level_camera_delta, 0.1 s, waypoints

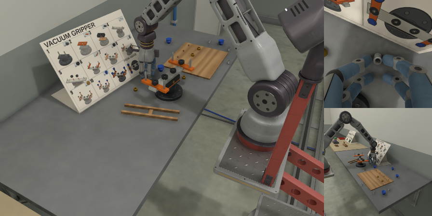R -64 729 1093, 0 100 0, 22 0 97, 17, tips 19 -17 146, 18 15 147, -18 15 146, -18 -16 146. Base. Camera 750, 0 65 76, 100 0 0

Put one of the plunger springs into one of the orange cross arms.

R500500500499500500492t500504500i500495500m500495500r500505500 B500500500
